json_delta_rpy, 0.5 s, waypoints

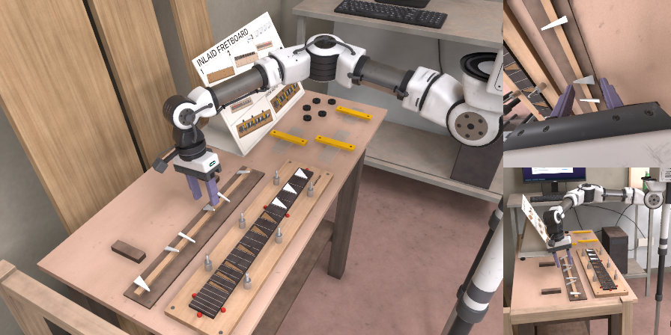R 727 313 46, -21 1 -98, 98 -5 -21, 48. Base. Camera 175 887 753, 46 -64 -62, -82 -57 -2

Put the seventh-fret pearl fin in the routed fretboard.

{"arm": {"position": {"x": 1.5, "y": 0.5, "z": -7.0}, "rotation": {"roll": -0.2, "pitch": -0.1, "yaw": -0.3}}, "base": {"forward": 0.0, "left": -0.1, "turn_left": 0.0}}
